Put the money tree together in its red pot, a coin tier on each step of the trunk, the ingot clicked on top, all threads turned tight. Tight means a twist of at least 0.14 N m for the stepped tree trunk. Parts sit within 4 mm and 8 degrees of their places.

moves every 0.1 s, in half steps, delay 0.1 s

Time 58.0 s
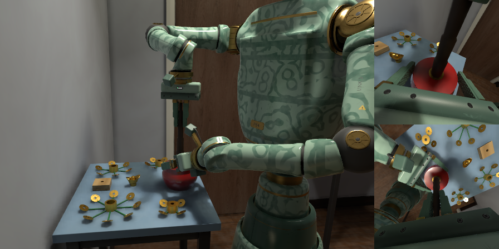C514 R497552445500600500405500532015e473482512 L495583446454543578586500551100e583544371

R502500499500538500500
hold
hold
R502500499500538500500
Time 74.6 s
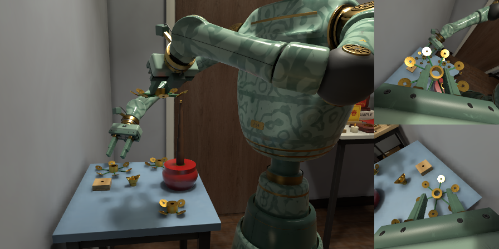C514 R439587473478564427404500529046e493518562 L481524430462560570588500548030e562508355

L526498530
L539498543
L547500550
L548500552500502500500
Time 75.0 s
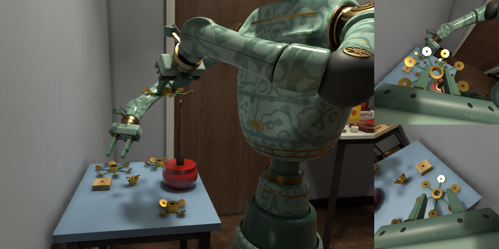C514 R439587473478564427404500529046e493518562 L488524438461560570588500548030e563510355

L545502549
L535510538
L522516527
L511524513
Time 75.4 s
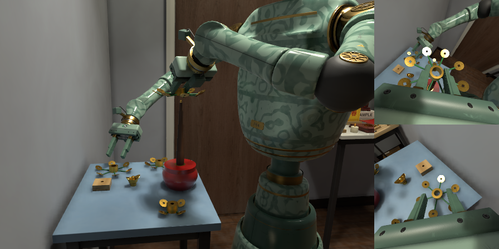C514 R439587473478564427404500529046e493518562 L495527446462560570588500548030e563512356

L504534503
L502548499
L501556497
L501560497
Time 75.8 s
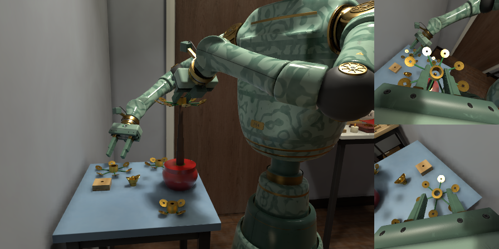C514 R439587473478564427404500529046e493518562 L496535446462560570588500547030e566517357

L502562499
L500562500
L502562499
L502562499
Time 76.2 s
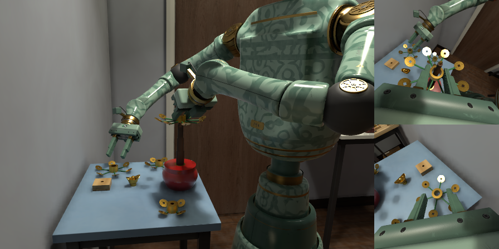C514 R439587473478564427404500529046e493518562 L496550446462560570588500547030e569523359

L502560499
L500552500
L500544500
L502540499
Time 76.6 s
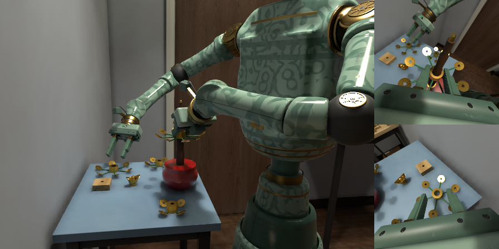C514 R439587473478564427404500529046e493518562 L496561446462560570588500547030e571527361

L502540499
L500536500
L500532500
L502520499
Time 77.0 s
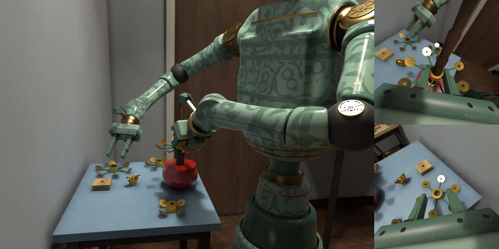C514 R439587473478564427404500529046e493518562 L496568446462560570588500547030e573530363

hold
hold
L500500500500500500500
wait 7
R501500497 L500500500500500500515
R501510493
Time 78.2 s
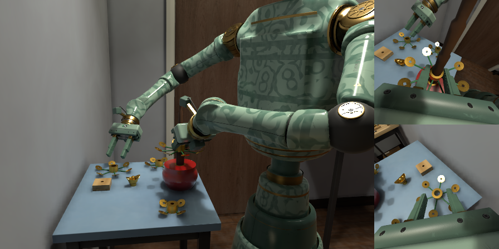C514 R439587473478564427404500529046e493518561 L496568446462560571588500547030e573531363

R497520486
R497528481
R496532479 L502496499
R496532484 L509490487
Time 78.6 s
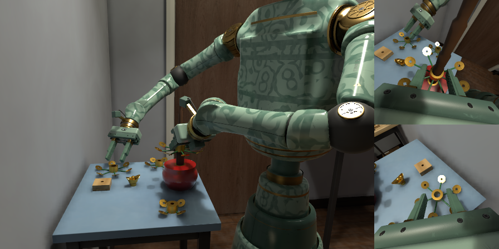C514 R438591470478564427404500529046e493522557 L496568446462560571588500548045e573531363

R496526488 L515480472
R499514494 L525464456
R501504497501500502479 L529454447
L527458451499500498500
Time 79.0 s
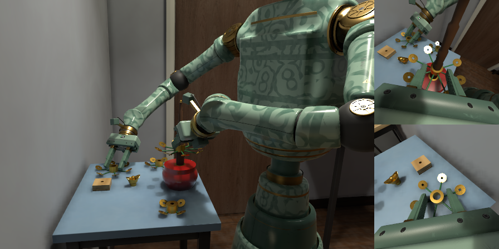C514 R438596468478564427404500529045e493525554 L499563439462560571588500548045e579527356

R500500500500500500500 L521468462
L513482480500500500500
hold
hold
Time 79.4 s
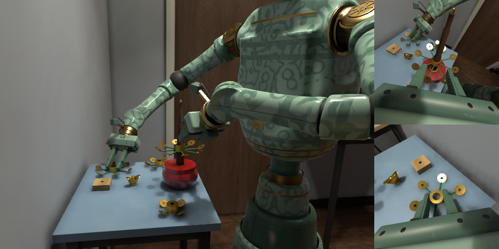C514 R438596468478564427404500529030e493525554 L503558432462560570588500548045e583523352

hold
hold
R503480501 L498512483499492498500
R506458499500496500500 L495528462499484498500
R519430493500490500500 L489542443497474499500
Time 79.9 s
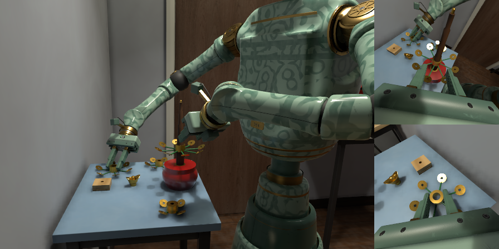C514 R438592468478564427404500528030e493522556 L502560429459561568585499552045e585524352

R532416488500482500500 L486554431497468499500
R542406486500476500500 L484562428497464499500
R547406483499472498500 L481568427496464497500
R554402482499470498500 L480570434496464497500
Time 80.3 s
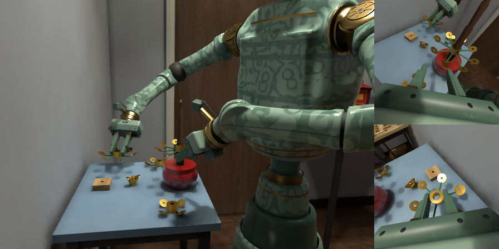C514 R446574465489565424401500513030e491512562 L499573414445563555570500571045e593527352

R555400481499468498500 L480570443496466497500
R560398481500466500500 L481560458497472499500
R562398480498464501500 L485546474497478499500
R565398479497464499500 L491526487
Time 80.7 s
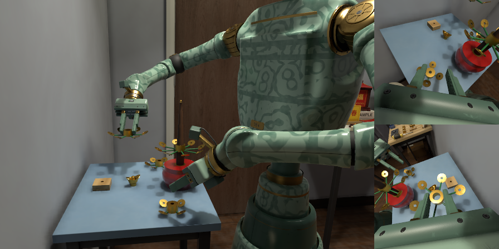C514 R458554462507565424400499490030e489504565 L495585405436564542554500584045e595533356

R567398478499464498500 L498508496500496500500
R570402479499464498500
R576404478499462498500
R582414477499462498500 L500500500
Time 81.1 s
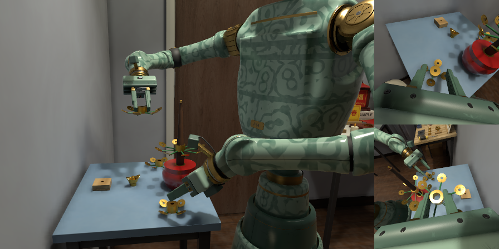C514 R472535458526565428406500466030e487498564 L495587404435564541553500585045e596534356

R584424476499462498500
R574448479499470498500
R556470483499478498500e486488480
R533486490498488501500e492492488
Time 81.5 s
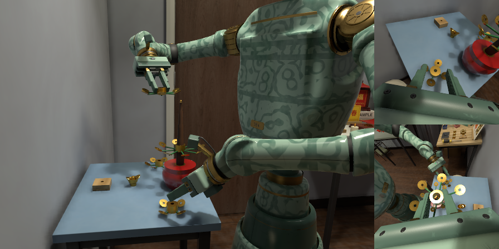C514 R487524454541565435415501447030e483496559 L495587404435564541553500585045e595534356

hold
hold
hold
R516498487
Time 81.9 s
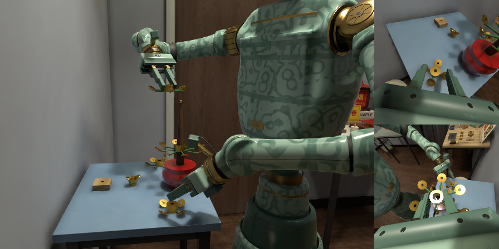C514 R488523453541564436416500446030e483495558 L495587404435564541553500585045e595534356

R530498474
R541502462
R542504459
R534512470
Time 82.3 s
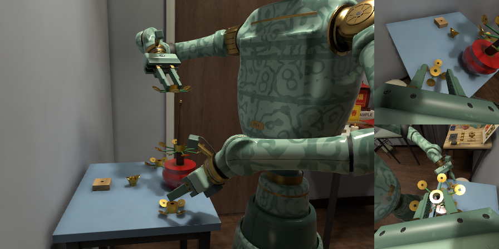C514 R494523447542564436416500445030e481497553 L495587404435564541553500585045e595534356

R522518482
R510530493
R504542498
R500554500
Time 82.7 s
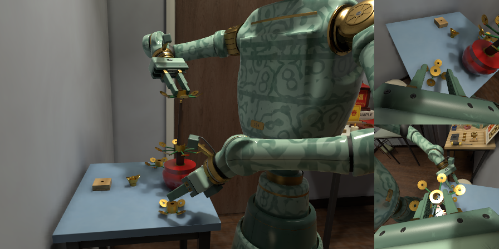C514 R498528444542564436416500445030e480500551 L495587404435564541553500585045e595534356

R501562502
R501564502
R501562502
R501554502
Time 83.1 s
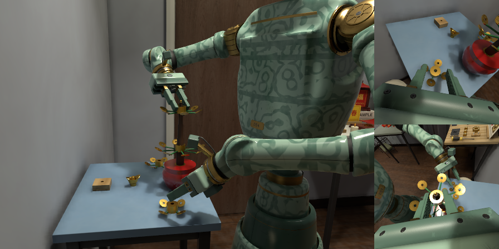C514 R498541444542564436416500445030e482506551 L495587404435564541553500585045e595534356

R501548502
R501544502
R501542502502500499500
R502538504
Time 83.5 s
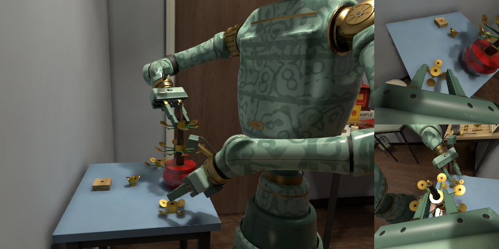C514 R498551444542564435416499446030e483510551 L495587404435564541553500585045e595534356

R502534504
R502522504
hold
R502502504
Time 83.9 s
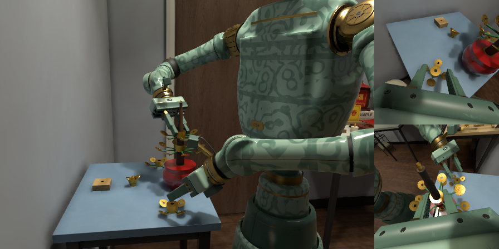C514 R498557444541564435416499446030e484512551 L495587404435564541553500585045e595534356

hold
R501500502500500500500
hold
hold
R501498502
R500498500500500500500
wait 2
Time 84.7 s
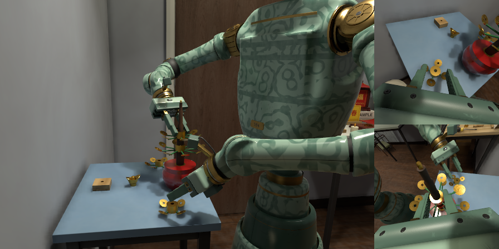C514 R498557444541564435416499446030e484512551 L495587404435564541553500585045e595534356

hold
R501500502500500500515
hold
hold
hold
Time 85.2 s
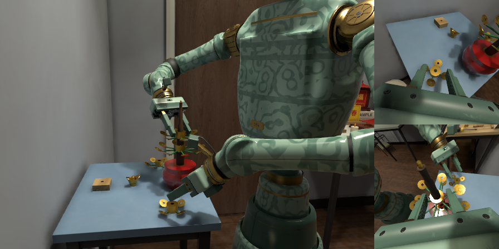C514 R498557444541564435416499446045e484512551 L495587404435564541553500585045e595534356

hold
R497492508502500499500
R490482521
R481472534
R475464544
R471470550502504499500
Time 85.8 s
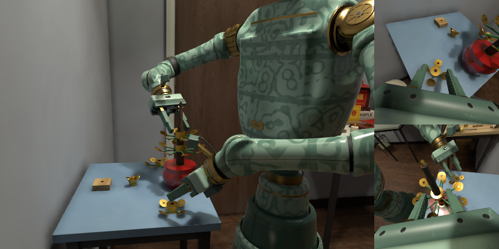C514 R495553449542564435416500446045e485508556 L495587404435564541553500585045e595534356

R472490552502508499500
R471518555503514501500
R471542559503520501500
R474564564503526501500
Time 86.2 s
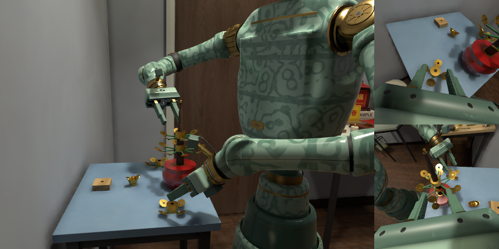C514 R489553460536565433412500452045e490505566 L495587404435564541553500585045e595534356

R473576567503528501500
R474580569503530501500
R474582569503530501500
R475582566504530503500
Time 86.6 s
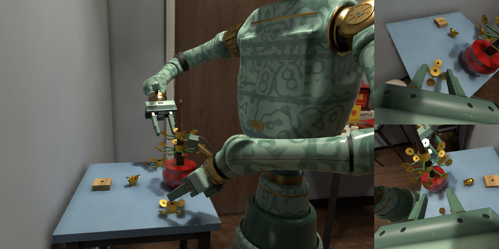C514 R483568473522566428404501471045e498505575 L495587404435564541553500585045e595534356

R474578564504528503500
R478568558503524501500
R483554547503520501500
R488534530503514501500
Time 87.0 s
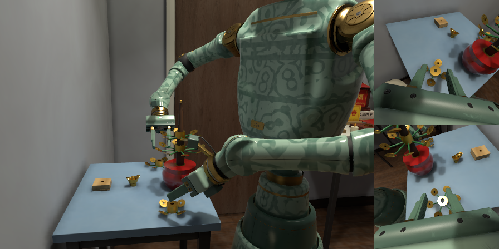C514 R478585487507568427400501491045e503506579 L495587404435564541553500585045e595534356

R496514513
R499502503
hold
hold
hold
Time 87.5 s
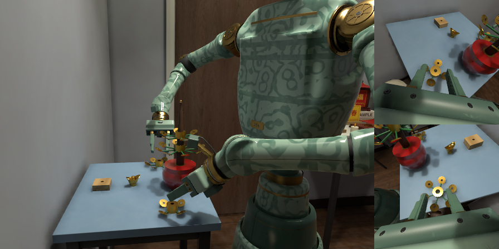C514 R477587488505568427400500494045e503506579 L495587404435564541553500585045e595534356

hold
R501498497
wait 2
R501500497
R502508490
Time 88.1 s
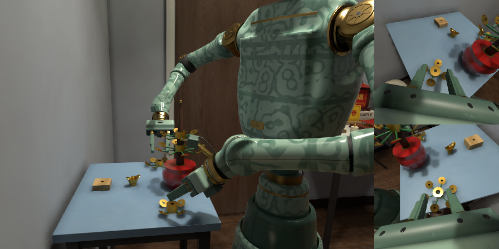C514 R477587488505568427400501494045e503506579 L495587404435564541553500585045e595534356

R501520484
R499528480
R501532479
R502530481
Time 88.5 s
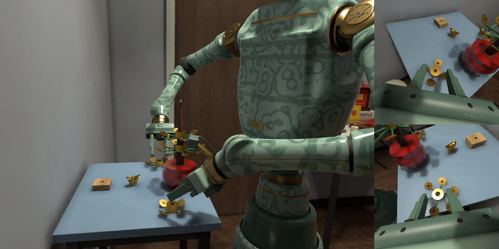C514 R477591484505568427400501494045e502512575 L495587404435564541553500585045e595534356

R502526486
R501516493
hold
hold
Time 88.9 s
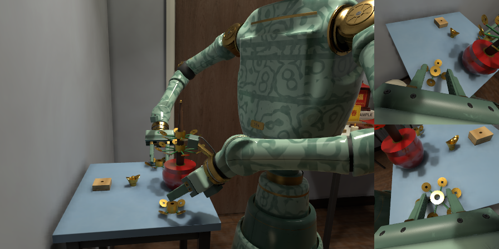C514 R477596482505568427400500494045e501515573 L495587404435564541553500585045e595534356

R503498501500500500481
hold
R500500500
hold
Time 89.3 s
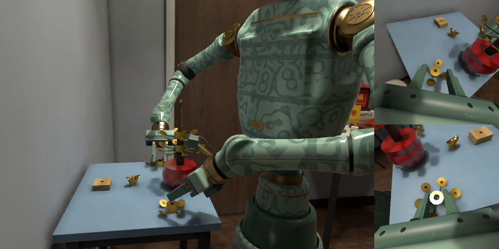C514 R477596482505568427400500494030e501514573 L495587404435564541553500585045e595534356

hold
R500500500500500500495
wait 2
R500482500
R501462497500498500500
R503436492500494500500
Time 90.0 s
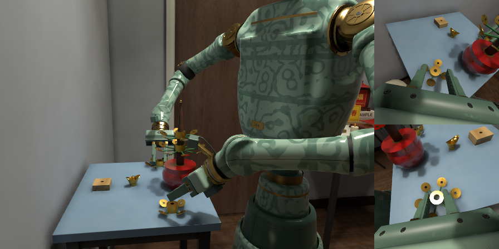C514 R477592482505568427400500494030e501512574 L495587404435564541553500585045e595534356

R506420486500488500500
R507410483500484500500e487454509
R510408479500482500500
R509404478498480501500
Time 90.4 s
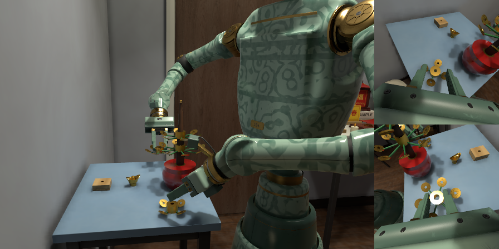C514 R479577479511568428401500485030e499503576 L495587404435564541553500585045e595534356

R510402475497478499500
R511400472499476498500
R512398470500476500500
R513398467500474500500
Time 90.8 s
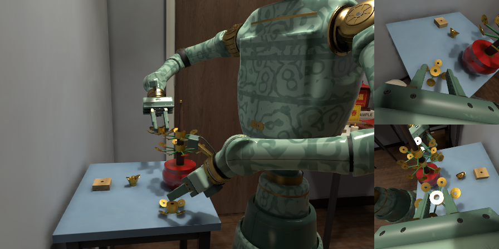C514 R481557474522568430405500470030e496498576 L495587404435564541553500585045e595534356

R515400463499474498500
R516404456499474498500
R520410450499474498500
R521420443499474498500
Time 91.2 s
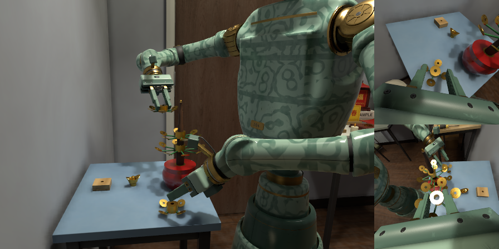C514 R484537466535568436412500453030e489497568 L495587404435564541553500585045e595534356

R521430438498476501500e454490431
R517450445498482501500e462488438
R514468457500486500500
R509484478
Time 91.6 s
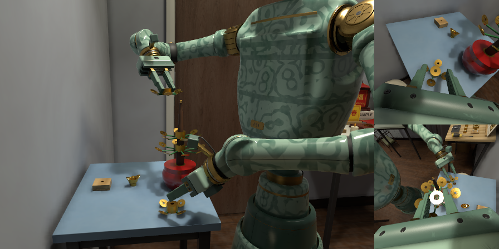C514 R488524455544568442420500440030e481495555 L495587404435564541553500585045e595534356

R503494492
hold
hold
hold
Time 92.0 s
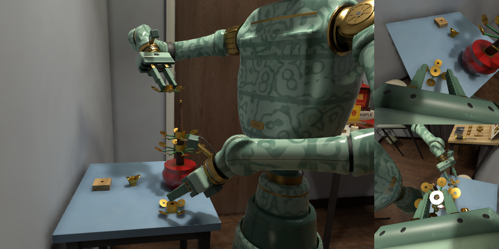C514 R488523453545568443421500438030e481495554 L495587404435564541553500585045e595534356

hold
R499500503
hold
hold
hold
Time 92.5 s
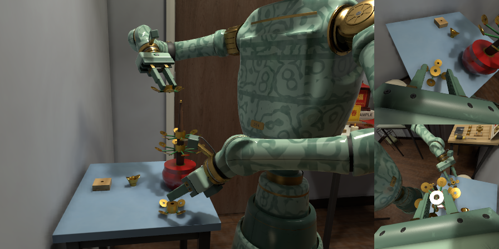C514 R488523453545568443421500438030e481495554 L495587404435564541553500585045e595534356

R514500488
R527500478
R538500465
R543500461
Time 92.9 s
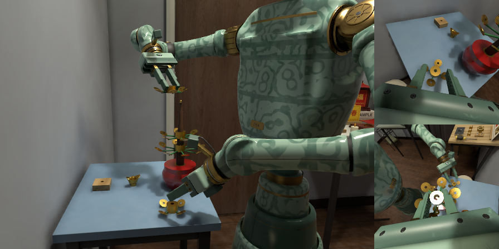C514 R493524449545568443422500438030e480496551 L495587404435564541553500585045e595534356

R537506466
R527512478
R514522488
R505532497
